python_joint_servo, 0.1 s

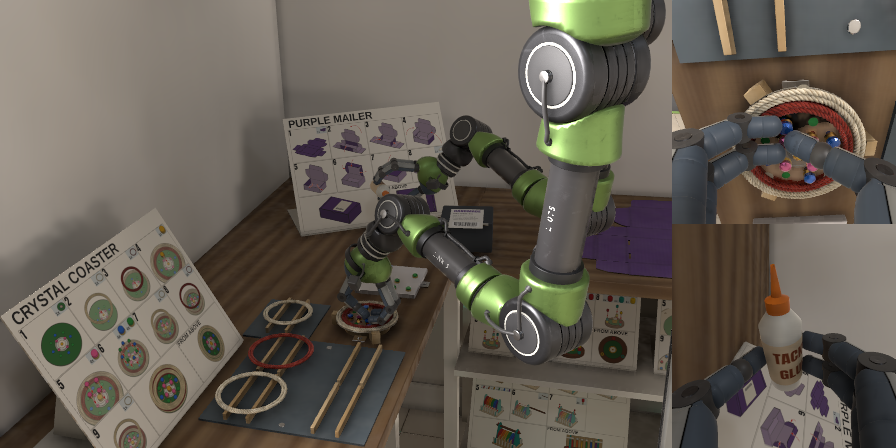R joints 37 2 108 31 -88 -57, 579 -382 932, 90 38 -21, 18 12 98, 26, tips 0 -22 145, 12 21 146, -12 21 146. L joints -34 0 107 -20 -72 -149, 467 6 809, 0 0 -100, 100 -6 0, 0, tips 0 9 130, 12 -10 131, -12 -5 129. Torso joints 598. Base. Camera -30 1235 1546, 38 -84 -38, -92 -39 -5
right.servo_j([0.653, 0.041, 1.881, 0.544, -1.528, -0.987])
right.gripper.move(0.026)
right.move_thumb(0.000, -0.022, 0.145)
right.move_index(0.012, 0.021, 0.146)
right.move_middle(-0.012, 0.021, 0.146)
left.servo_j([-0.590, 0.004, 1.874, -0.350, -1.263, -2.609])
left.gripper.move(0.000)
left.move_thumb(0.000, 0.009, 0.130)
left.move_index(0.012, -0.010, 0.131)
left.move_middle(-0.012, -0.005, 0.129)
torso.move(0.598)
base.move(0.000, 0.000, 0.000)

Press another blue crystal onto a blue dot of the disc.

right.gripper.move(0.011)
right.move_thumb(0.000, -0.014, 0.143)
right.move_index(0.012, 0.016, 0.145)
right.move_middle(-0.012, 0.014, 0.143)
left.servo_j([-0.590, 0.003, 1.872, -0.351, -1.261, -2.609])
left.move_thumb(0.000, 0.006, 0.128)
left.move_index(0.012, -0.005, 0.129)
left.move_middle(-0.012, -0.005, 0.130)
